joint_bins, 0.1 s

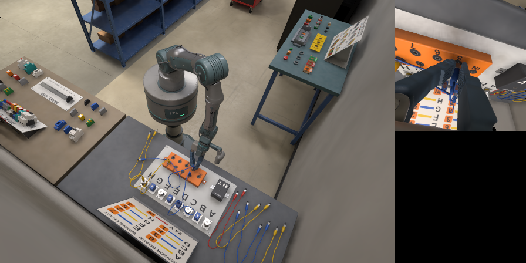R joints -18 55 124 62 -30 2, 511 40 62, 38 -35 -86, 71 70 4, 12. Torso joints 400. Base. Camera 1019 -147 1254, -52 18 -84, 25 97 5

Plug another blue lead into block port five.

128 130 127 127 128 129 1 128 128 128 128
